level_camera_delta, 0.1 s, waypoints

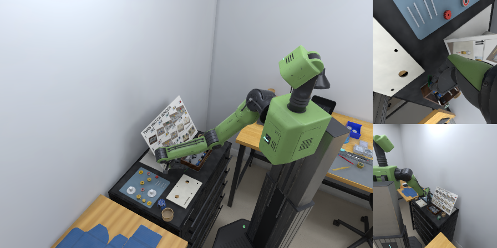R 10 1209 1009, 88 45 14, -46 74 49, 0, tips 15 36 125, 16 55 126, 7 44 67, -10 42 59. Base. Camera 2147, 1 66 76, 100 -2 0

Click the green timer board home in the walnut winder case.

R505501501498493506500t501506498i501495498m500500499r499500499 B500500500
